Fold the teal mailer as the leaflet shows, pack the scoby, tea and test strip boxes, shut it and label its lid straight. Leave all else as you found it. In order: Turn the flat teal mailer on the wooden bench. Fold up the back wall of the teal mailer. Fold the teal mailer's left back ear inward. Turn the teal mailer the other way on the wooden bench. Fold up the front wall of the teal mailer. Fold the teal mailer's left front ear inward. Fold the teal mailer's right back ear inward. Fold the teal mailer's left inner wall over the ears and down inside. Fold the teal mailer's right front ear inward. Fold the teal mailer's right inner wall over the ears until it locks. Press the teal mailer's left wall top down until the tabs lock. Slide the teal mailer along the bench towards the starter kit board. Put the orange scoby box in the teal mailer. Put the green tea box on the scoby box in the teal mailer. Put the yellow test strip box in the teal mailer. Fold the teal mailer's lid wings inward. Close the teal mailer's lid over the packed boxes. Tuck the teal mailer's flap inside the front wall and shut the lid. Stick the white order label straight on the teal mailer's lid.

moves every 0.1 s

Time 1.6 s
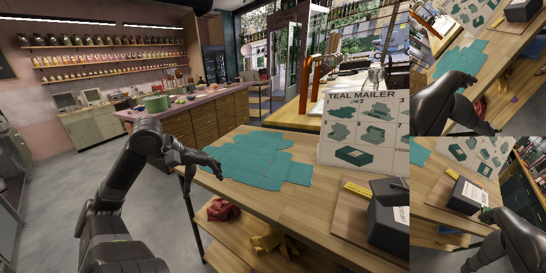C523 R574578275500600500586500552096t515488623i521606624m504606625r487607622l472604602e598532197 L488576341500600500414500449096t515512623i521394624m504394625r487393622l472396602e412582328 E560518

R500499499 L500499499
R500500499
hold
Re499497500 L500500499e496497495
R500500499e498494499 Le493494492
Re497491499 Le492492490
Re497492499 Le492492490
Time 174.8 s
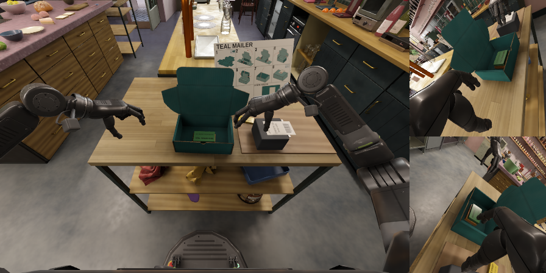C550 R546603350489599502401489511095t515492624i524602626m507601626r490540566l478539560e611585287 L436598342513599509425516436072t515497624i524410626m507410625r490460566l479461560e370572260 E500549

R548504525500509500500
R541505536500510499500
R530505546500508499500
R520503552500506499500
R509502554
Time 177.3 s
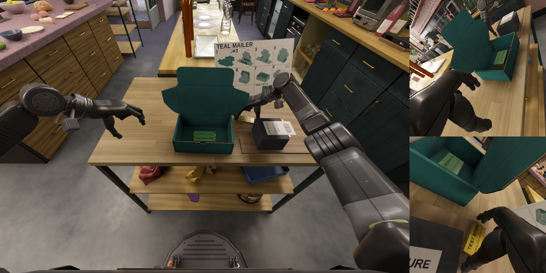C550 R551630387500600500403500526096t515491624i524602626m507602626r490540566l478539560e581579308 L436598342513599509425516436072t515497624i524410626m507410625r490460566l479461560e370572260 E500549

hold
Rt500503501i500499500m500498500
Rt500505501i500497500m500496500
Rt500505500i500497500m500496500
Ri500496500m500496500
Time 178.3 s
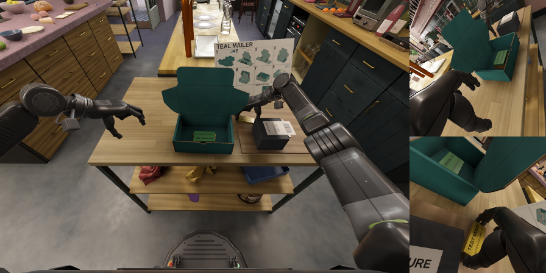C550 R551630388500600500403500526076t515501625i523593626m506591625r490540566l478539560e581578308 L436598342513599509425516436072t515497624i524410626m507410625r490460566l479461560e370572260 E500549

Rt500504500i500497500m500495500
Ri500497500m500495500
Rt500498500i500497500m500500499
Ri500497500m500501500
Ri500497500
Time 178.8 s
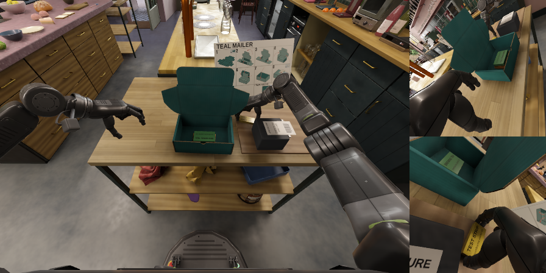C550 R551630388500600500403500526074t515500625i523589626m506589625r490540566l478539560e581578308 L436598342513599509425516436072t515497624i524410626m507410625r490460566l479461560e370572260 E500549

Ri500497500
Ri500497500
Rt500504501i500500499m500498500r500500499
Rt500509501i500498500m500496500r500500497l501500497
Rm500496499
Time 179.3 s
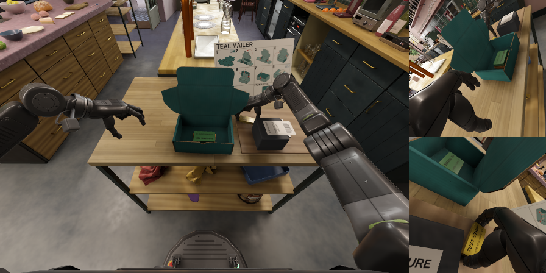C550 R551630388500600500403500526071t515502625i524588625m506588626r490540564l479539558e581579308 L436598342513599509425516436072t515497624i524410626m507410625r490460566l479461560e370572260 E500549

Ri500496500m500496499r500500497
Ri500495500r500500497l501501497
Rr500500497
Rt501507500r500500497l500500498
Rr500500497l500500498
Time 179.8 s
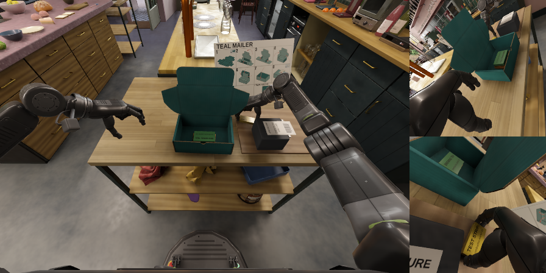C550 R551630388500600500403500526070t515502625i524587625m507587625r490540560l479540554e581578308 L436598342513599509425516436072t515497624i524410626m507410625r490460566l479461560e370572260 E500549

R501497499
R500486502r500501498l500501498
R499472505e500483506
R497456505501500503500e504480504
R498448502502500506500t500507500r499501499l500501499e510483501
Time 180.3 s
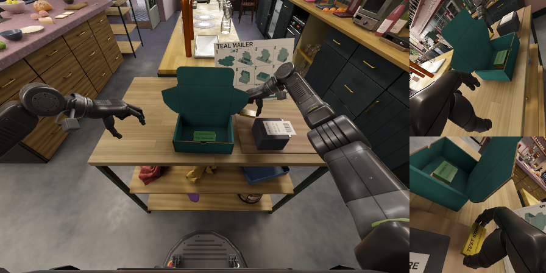C550 R550618389497600501403497526070t515502625i524587625m507587625r490541558l479541552e581574310 L436598342513599509425516436072t515497624i524410626m507410625r490460566l479461560e370572259 E500549

R499450498502500508500
R500460495502500507500
R500477496m500497500r500501499
R500490498
R500498499
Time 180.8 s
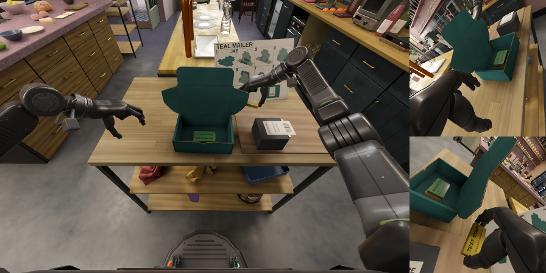C550 R549605389490599503404490526070t515502624i524587625m507587625r490542556l478542551e586571309 L436598342513599509425516436072t515497624i524410626m507410625r490460566l479461560e370572260 E500549

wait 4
R501500498
hold
hold
R501498499
hold
hold
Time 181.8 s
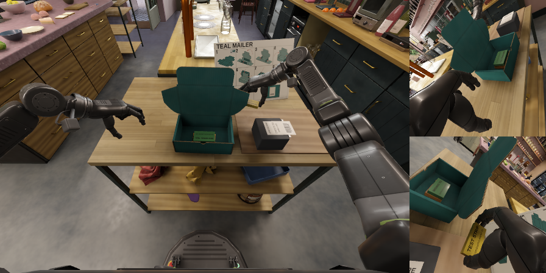C550 R550605388490599503404490526070t515502624i524587625m507587625r490542556l478542551e586571309 L436598342513599509425516436072t515497624i524410626m507410625r490460566l479461560e370572260 E500549

R514499498
R528499495
R541499485
R542499474
R529499461
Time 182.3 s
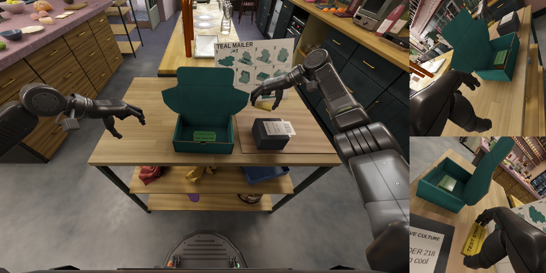C550 R564605382490599503404490526070t515502624i524587625m507587625r490542556l478542551e595573304 L436598342513599509425516436072t515497624i524410626m507410625r490460566l479461560e370572259 E500549

R511499451e545522460
R494499444500498500500
R484497443500496501500 L500499499
R472494448499492501500
R463493455499490500500
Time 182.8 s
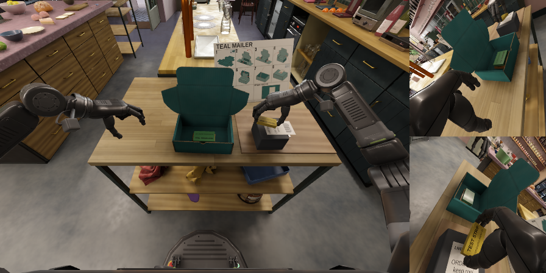C550 R558604357490599503402489519070t515502624i524587625m507587625r490542556l478542551e613582286 L436598342513599509425516436072t515497624i524410626m507410625r490460566l479461560e370572260 E500549

R453494467499490500500
R447497479499492501500
R442499492499494501500
R440500501500496501500
R440500507500497500500
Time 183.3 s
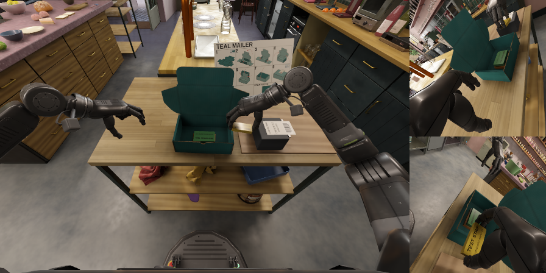C550 R531604350489599501401489508070t515502624i524587625m507587625r490542556l478542551e605586292 L436598342513599509425516436072t515497624i524410626m507410625r490460566l479461560e370572260 E500549

R440501508500498500500
R441501507500498500500
R442502507501498500500
R450513510501498498500e462498519
R462527513500499495500
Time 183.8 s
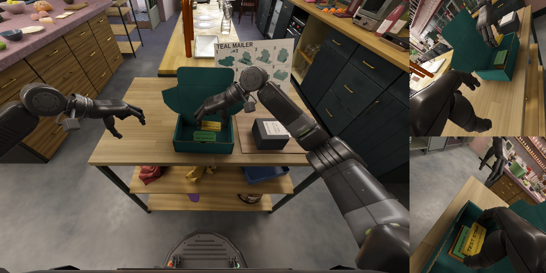C550 R504608354492600500400492504070t515502624i524587625m507587625r490542556l478542551e585586304 L436598342513599509425516436072t515497624i524410626m507410625r490460566l479461560e371572260 E500549

R478537512500499494500
R492537510500500494500
R500532506501500496500
R502525502501500498500t500506501i499496500r500501499
R502515500t500502500i500499500m500499500
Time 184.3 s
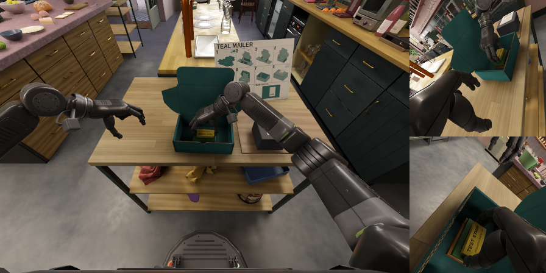C550 R500624358500600500400500504071t515502625i524587625m507587625r490543556l478542551e576589305 L436598342513599509425516436072t515497624i524410626m507410625r490460566l479461560e370572260 E500549

Rt500499500i500501500m500501500r500499500
Rr500499500
Rt500499500i500502500m500502500
Rt500498500i500503500m500503500
R501499499t500496500i500505500m500505500r500500501
Rt500494500i500509500m500509500r500500503l500499501
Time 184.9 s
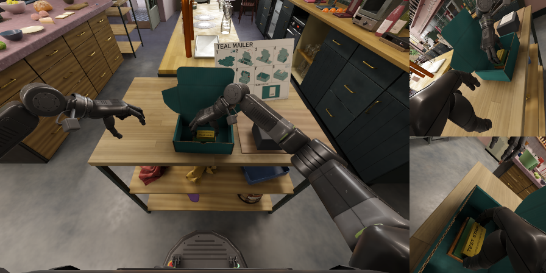C550 R500624358500600500400500504079t515498624i524591625m507591625r490542556l478542551e576590305 L436598342513599509425516436072t515497624i524410626m507410625r490460566l479461560e371572260 E500549

Rt500497500r500499503l501498505
Rr500499506l500499504
Rl500499502
Rl500500502
R501498499r500500502
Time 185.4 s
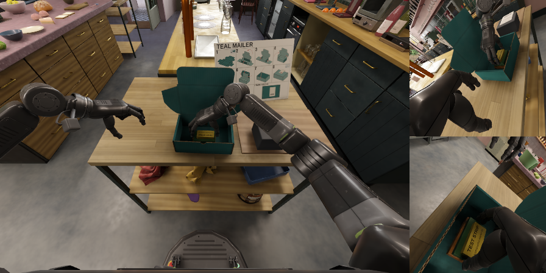C550 R500624358500600500400500504089t515495624i524599625m507599625r490541563l478540556e576590305 L436598342513599509425516436072t515497624i524410626m507410625r490460566l479461560e371572260 E500549

R501488497500500501500r500500502
R501475494500500503500r500500502l500500502
R505461490501501506500r500500502
R512453486501502509500t500502500i500498500m500498500l501499502 L502498499
R527457485502504511500t500505500i500495500m500495500 L508493504502503498500
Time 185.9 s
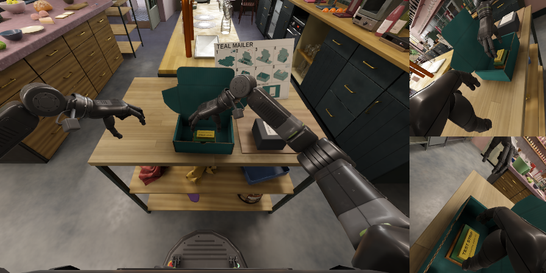C550 R502612355493600501400493505088t515496624i524598625m507598625r490541566l478539559e582588304 L436598342513599509425516436072t515497624i524410626m507410625r490460566l479461560e371572260 E500549

R543468485503506511500t500505500i500495500m500495500 L515487511505507496500
R554482487504508510500t500505500i500495500m500495500 L522482518507511493500
R559490488504510510500t500504500i500498500m500498500e553506460 L527478522509513492500
R558491490504510510500t500501500i500499500 L529476524510514491500
R556488493504510510500t500503500i500498500m500498500 L528477524510514491500
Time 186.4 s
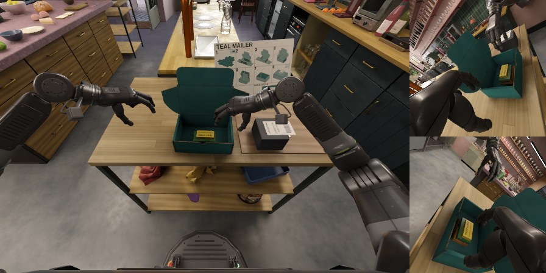C550 R525602350476596510405474518075t515503624i524592625m507592625r490541566l479539559e605591288 L446590352526595517418531453072t515497624i524410626m507410625r490460566l479461560e377578271 E500549

R546477500505511511500t500501500i500499500 L524480523510515491500
R536466509505511511500m500499500 L519483522510515492500t500498500i500501500m500502500
R525459519507506511500t500499500 L513487520511515494500i499500500m500501500
R518460526510500509500t500502500i500498500m500498500 L509491519511515496500t500485500i499506500m499507499r500500499l500500499
R511470526512493507500m500499500 L506494517511516497500t500497500i500503500m500503500r500501500l500500499
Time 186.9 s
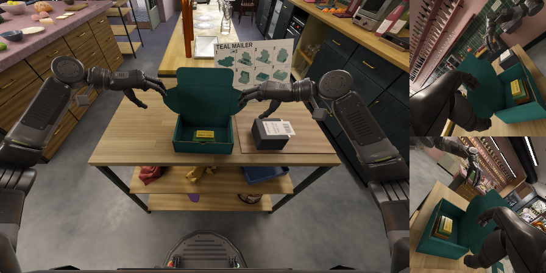C550 R542586357460589524414455525072t515504624i524590625m507590625r490541566l479539559e613589281 L455583363543587524414547482065t515492625i523411626m506413625r490460566l479461559e388582284 E500549

R507481522513488504500t500507500i500497500m500497500r500500498l500500499 L503495517511516497500t500490500i500505500m500506500r500500499
R504491518513485502500t500502500i500497500m500497500r500499500l500500501 L501497515511516497500t500505500i501500500m500499501r500500501l500500501
R504496516512484501500t500504500i500497500l500501500 L499498515512516498500t500504500i500499500m500498500
R504499515512483501500t500499500i500499500r500500501l500500501 L498498514512516499500
R504499515512483500500 L498499515512516499500
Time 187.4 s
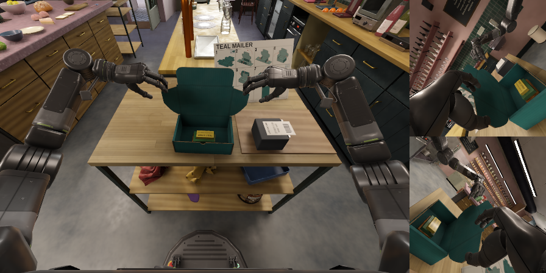C550 R544581367449580531414449493063t515509624i524586625m507587625r490540566l479539559e605588290 L456581371553580527415551515063t515492625i524414626m506414625r490460566l479461560e399581295 E500549

R504500516513483500500 L497500515512516499500
R505501516513484500500 L497501516512515499500
R505501516512484500500 L496500516511515499500
R505500515511485500500 L497501515510514499500
R504499511508489500500 L498500510508510499500
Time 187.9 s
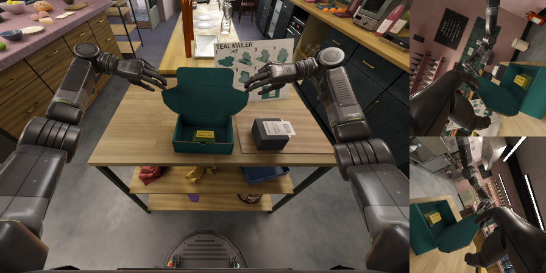C550 R546581375440573531422453460064t515507624i524586625m507587625r490540566l479539560e595580301 L455582379563574526425547546064t515492625i524413626m506413625r490460566l479461560e413569307 E500549

L499500504504505500500
L499499499
hold
hold
hold
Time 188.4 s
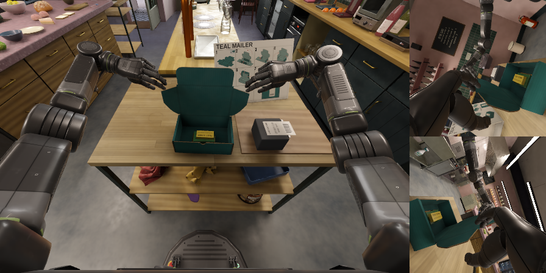C550 R547581376438573531423454455064t515507624i524586625m507587625r490540566l479539560e593578303 L455582381564573526427546551064t515492625i524413626m506413625r490460566l479461560e416565309 E500549

hold
R499499500 L501498497
hold
R499499499
hold
hold
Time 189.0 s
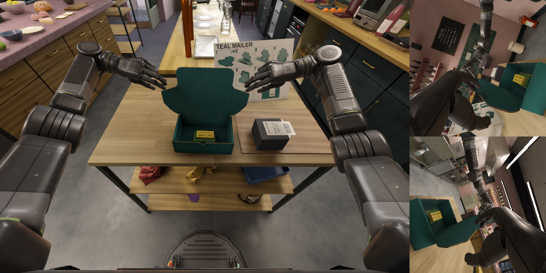C550 R546582377439573531423454455064t515507624i524586625m507587625r490540566l479539560e593577303 L455581380564573526427546551064t515492625i524413626m506413625r490460566l479461560e416565309 E500549

R488504499 L511504497
R477509499 L522509496500499500500i500501500
R470513499499502500500 L529513496498497500500
R472511499497505499500t500502500i500498500m500498500 L527511496497494501500t500498500i500502500m500502500
R479507498495510499500t500506500i500497500m500497500r500500499l500500499 L519507495495489502500t500496500i500501500r500500499l500500499e488522489
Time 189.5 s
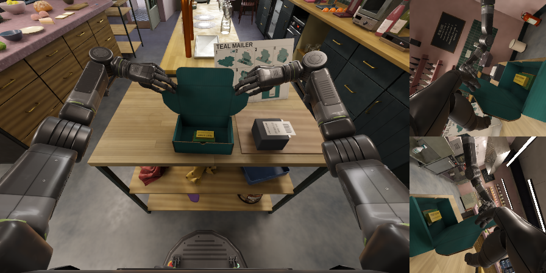C550 R536586377440574531422454458064t515508624i524586625m507586625r490540566l479539560e590582302 L465586380562574527425546547063t515492625i524414626m506414625r490460566l479461560e416574307 E500549

R489501496493515498500t500502500i500498500m500498500r499500500l501500500 L510502494494485503500t501488500i500505500m500506500r500500497l500500498
R495498494493518496500t500502500i500498500m500499500e518510485 L505499493494483504500t502476497i499511499m500511498l501500497
R495498492494518494500t501514499i500492500m500493499r500500498l500500499 L505498492495482506500t503464491i499517498m499517496r500500497
R494498492495517493500t502530495i499486498m499486497r500500497l500500497 L506497492495482507500t501476495i499510499m499510498r500500497l501499497
R494498493494517493500t503541489i499481497m499481495 L506497492494482507500t501491498i500501500m500503500l500500498
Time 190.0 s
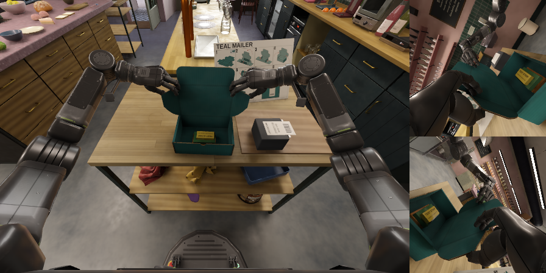C550 R533587375456581538410458486043t515519624i523576625m506578624r490540564l479539558e597587296 L467587377546582535411542519023t516467621i522430624m506428622r490460562l479461556e405581299 E500549

R493498493493518494500t503530491i499488498m499488497r500500497l501501497 L507498492493483506500t501501501i500496501m500498501r500500499l501500500
R493498494492518495500t502519494i499489498m500488498r500500497 L506498493493483506500t500509502i501495501m500496502r500500502l500500502
R493497494492518498500t500504500i500496500m500491500l501501498 L506498494493483503500t500514502i501495501m500495502l500501503
R494497495493517501500t499499501i500500501m500496500r500500498 L506497494493483499500t501510501i501499500m500497502r500500502l500500502
R495497495493517505500t500501499i500503500m500500499r500500501l500499500 L505498495492483495500t502506501r500500502l500500502
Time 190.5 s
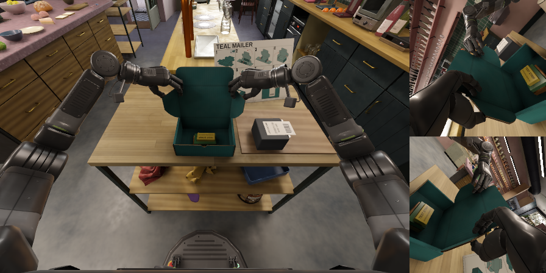C550 R531587372472589537409464519015t515535622i522561623m506568624r490540561l479540555e602587293 L470587375530588535408536488040t513480624i524424625m507427624r490460564l479461558e399581295 E500549

R495498495494517508500t502506498i500500499m500499499l500500501 L504498495493483493500t503501501i500503500m500499502r500500503
R495498496495517511500i500500499m500500499l500500501 L504499496494483490500t503494500i500502500m500499501r500500501e489505489
R495498497497516512500t502505498i500501500m499500499 L504499496496483489500t503488498i500504499m499501500r500499498l500500498e489507487
R495498497498515513500t502504498i500502501m499501499 L504499497497484488500t503486498i500505499m499503499r500500497l501500497
R495498497499515513500t502502499i500503501m499502500 L505498497498485487500t503492499i500502500m499502500r500500497
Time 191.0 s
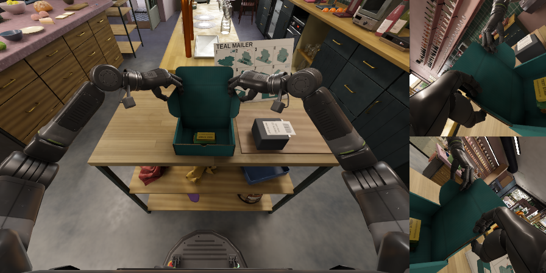C550 R529586371468586539425452545017t514535621i522563622m506570622r490540562l479540556e604592288 L472586373534587536422548460031t513475624i524429625m506429624r490460564l479461557e394585289 E500549

R496498497500515514500t503502499m500502500 L505498497499485486500t502496499r500500497l501499498
R495498497502515514500t504503498 L505498496501485486500t502498500l500500498
R495498497504514514500m500502500 L505498496503486486500t502500500i500499500m500499500r499500500l500500499
R495498497505514514500t505504498 L505498497504486486500t502503501i500498501m500498501r500500502l500500502
R496498498506514513500m499502500 L505498497505487486500t502505501m500497501r500500502l500501503
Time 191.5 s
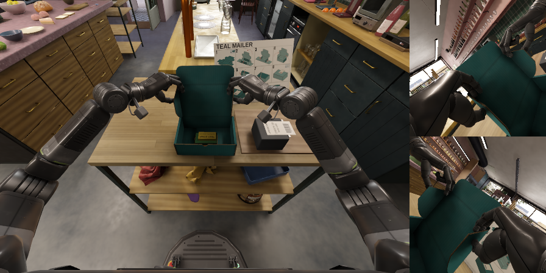C550 R526585371459576551451435558017t514536619i522565623m506571622r490540562l479540556e602603280 L474586373544576547447564445032t513476624i524429625m506430625r490460562l479461556e393593282 E500549

R496499498506513512500 L505498497505488487500r500500502
R497499499504509508500t505503499 L503499498503492491500t503502500r500500502l500500502
R499499499502504504500 L501500500501496496500t504502500m501498500r500500502
Rt505503500 Lt505501500r500500502l500500501
Lt505501500l500500501
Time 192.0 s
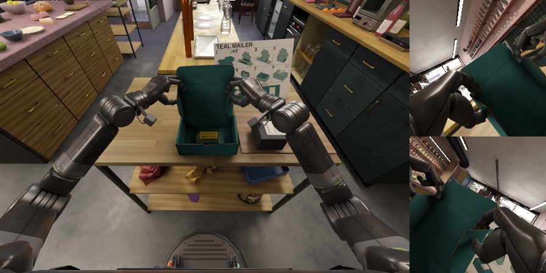C550 R525585371457568560466427559017t517537619i522565623m506573623r490540562l479540556e595611275 L475585373547568556462573443037t513479624i524427626m507428625r490460565l479461559e397602278 E500549

Rt504502500 Lt505501500
Rm500498499
Rt503501500 Lm499498500
R500498498502501501500t503497501i500503500m500501499 L501499498502499498500t505504501i500497500m499495500
R501498498506502504500t502496501 L501499497504497496500t505505500
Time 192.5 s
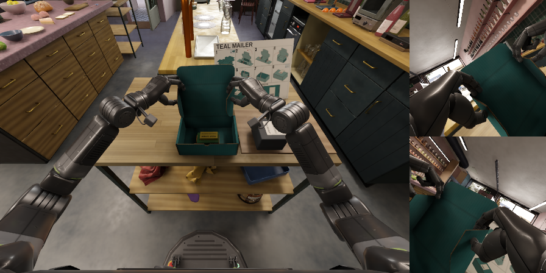C550 R525585371457567561467426558019t518536620i522567623m506574623r490540562l479540556e595612275 L476585373547567558463574444039t515480624i524426626m506426625r490460566l478461560e398602277 E500549

R501498497509503506500t502495502 L502499497506495494500t505505501m499494501
R502498496511503506500t501496502m500501499 L503498497507494493500i500499499
R502498496512504506500 L503498497507494493500
R502499497512504506500 L503499497507494493500
R501499497509503505500t501499500 L502500497505496495500t503502500
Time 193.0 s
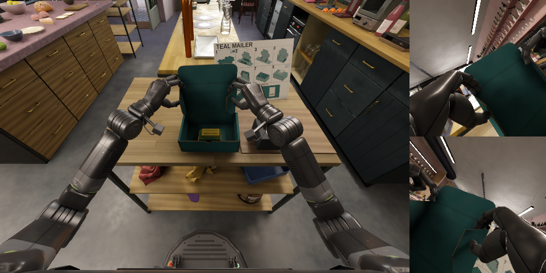C550 R526584370455550574478414545024t517532621i522568623m506575623r490540562l479540556e590619267 L477584372548554569477584450044t516483625i524424625m506423625r490460566l478461560e406613271 E500549

Rt501499500 L501500498503498497500
Lt502502500m500499500
Rt501500500
Lt502501500
R500498500501500501500 L501499500499500500500t500499500
Rt501490502i501505501m499504500r500500502l500500502 L502499500499501501500t500494499i500502500m500503499r500500499l501500499
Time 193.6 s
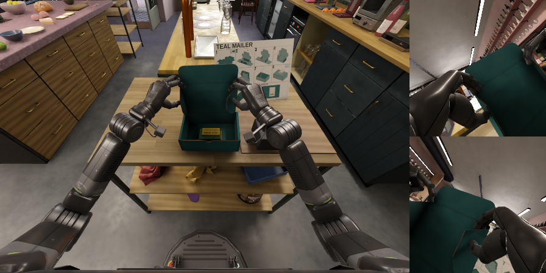C550 R526584370455548575479413544025t516532621i522568623m506575623r490540562l479540556e589620266 L477584372548552570478585451045t516483625i524424625m506422625r490460566l478461560e408615270 E500549

R502498500502500501500t501488503m500504501 L503500500499502501500t500489499i499504500m500505499r500500497l501500497
Rt501484503i501508502m500509502r500500502 L503500500498502502500t501491499
R503499499i500504501m500506502r500500502l500500501 L503499501498502502500t501494499r500500497l501500497
R503500500502501500500t500491501i500506501m500505501l500500501 L504498500499502502500t501506501i501497501m500498501r500500502l500500502
R503499500t499496500i500505500m500500501 L503500500499502502500t501509501i501496500r500500502
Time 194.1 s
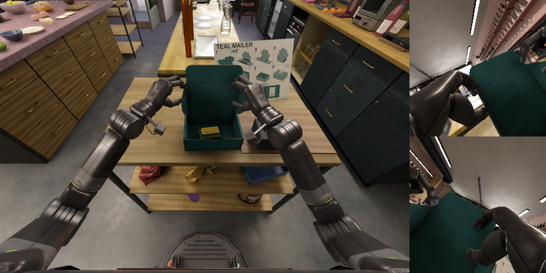C550 R527584370455546576480411542051t517514624i523577625m506583625r490540565l478540558e590620265 L478585372549556567474583450034t514476624i523427625m506426625r491460563l479461557e406612272 E500549

Rt498499500m501498500l501500501 L502499500t501509501
R501499499r500500501 Lt502506500i500499500r500500502l500500501
hold
Rl500499501
Lt501501500
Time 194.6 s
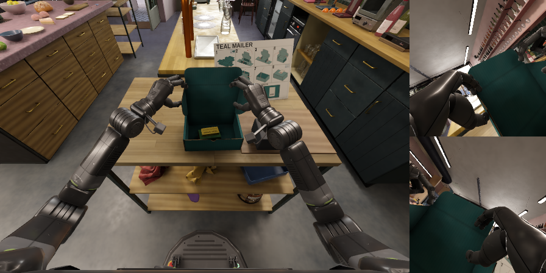C550 R527584370455545577480411541054t515513624i523581625m507582625r490540566l479539560e590620265 L479585373549557566473582450046t515485624i524424626m506424626r491460566l479461559e405611273 E500549

hold
Lt501500500
L501499499t501499500
hold
Lt501499500
hold
Lt502498501
L501499499
R502499498499497497500t500505500i500495500m500495500 L502499500499502503500t502498500
R504499495497494492500 L503499500498506507500
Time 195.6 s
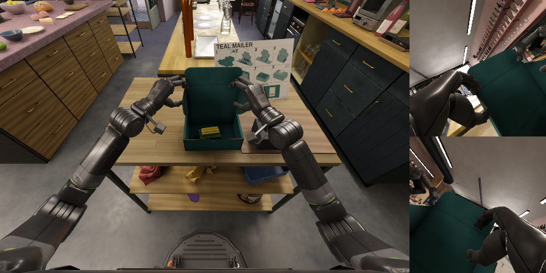C550 R528584370454547575477412541049t515515624i523578625m507579625r490540566l479539560e592619265 L479585373549559565470581450043t515482625i524424626m506424626r491460566l479461559e405611274 E500549

R508500493495491487500t500505500i500495500m500495500 L502498500498509511500
R509501492494490485500t500500499i500501500m499500500 L502499500497510513500
R510502492494489484500t501510499i500496500m499496500r500501499l500501499 L502499499497510513500
R510502492494489484500t500501500i500498500m500498500r500501500l501500500 L502499499497510513500
R511501494495489484500t500507500i500496500m500496500r500500499l500500499 L501499499497510513500
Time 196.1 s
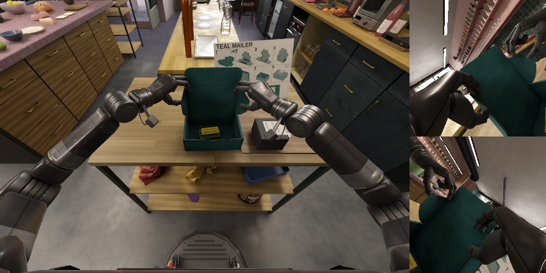C550 R532586366457566562448426543037t515522624i523574625m506574625r490540566l479539560e615596271 L480586372544572554445569453042t515482624i524424626m506424626r491460566l479461559e394593282 E500549

R513499495496488484500t499498500i501500500m500500501r500500501l501500500 L501499499497510513500t501500500
R515498497497488485500 L501499498498510513500
R516497497497488485500i500501500m500501500l500500501 L500500499498510513500
R514497498498487485500 L499500500499511512500
R513497499498486485500e500486509 L498499501501512511500
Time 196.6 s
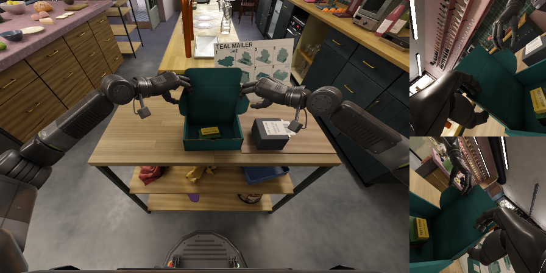C550 R540586365465578551423445532039t515520624i524574625m506574625r490540567l479539560e624576275 L480586372536582544424554463042t515482624i524424626m506424626r491460566l479461559e392582289 E500549

R509497506498488487500r500500499 L496499502502512511500
R502496518499491490500 L495499502503512511500
R492497524500494495500 L496499502504511507500t500501500
R485501524 L498499502505509500500
R485504515500502502500 L500499501505504494500
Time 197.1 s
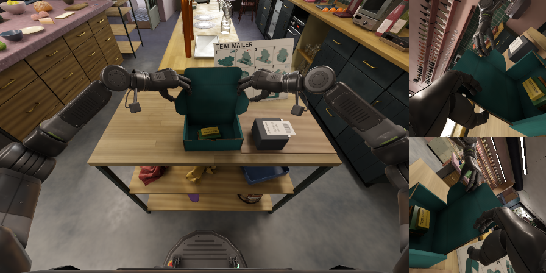C550 R538586374469583546414454523039t515520624i524574625m506574625r490540566l479539560e617575285 L478587374536583543414547481043t516482624i524424626m506424626r491460566l479461559e394579292 E500549

R489502506500507507500 L502498499503496490500t499500500
R494499498501510510500 L504497496501490488500
R497498496502510512500 L504497495500487487500e490507487
R498498496502510513500 L504498495500487487500
R498498497501510513500t501500501 L503498496500488486500t501498500
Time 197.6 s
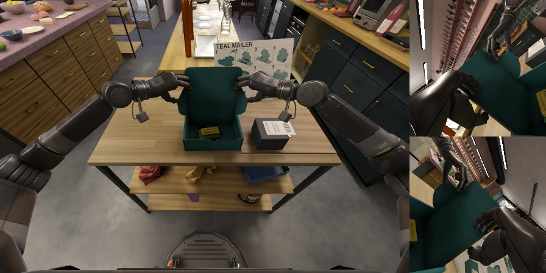C550 R535586375462576553428440535039t514520624i524574625m506574625r490540566l479539560e618578282 L480586373543574551430563468044t514484624i524424626m506424626r491460566l479461559e391583287 E500549

R498498498501511512500 L504499496501488486500
R497499497502511512500 L504498496501488487500
R496499496503510512500 L506498496502487487500t502497500
R496499496503510512500 L506498497502487487500
R496498498502511511500 L505499498503487487500
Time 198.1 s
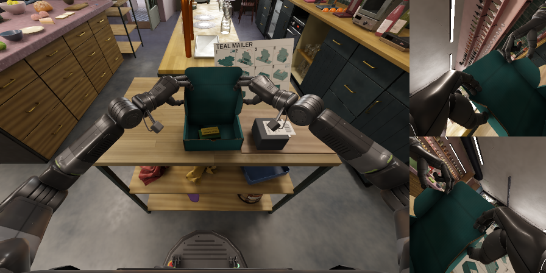C550 R534585374458566562449426544040t514519625i524574625m506574625r490540566l479539560e618585277 L482585372547562563453578458044t514483624i524424626m506424626r491460566l479461559e396598280 E500549

R496499498502511511500 L504499498503487488500
R498499499502509509500 L502500498502489490500
R500499499501505505500t502502499 Lt503497500
hold
hold
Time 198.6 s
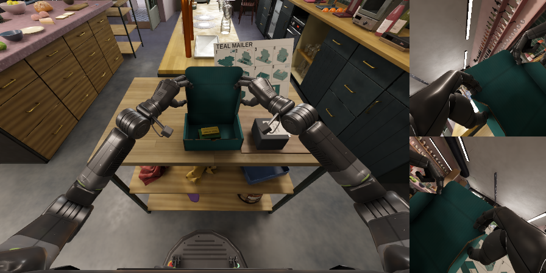C550 R533585374458561567461421547039t515520624i524574625m506574625r490540566l479539560e610600273 L483584372546555570467583455043t514482625i524424626m506424626r491460566l479461559e408613274 E500549

hold
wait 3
R499498498
Lt503498500
hold
Lt504498499
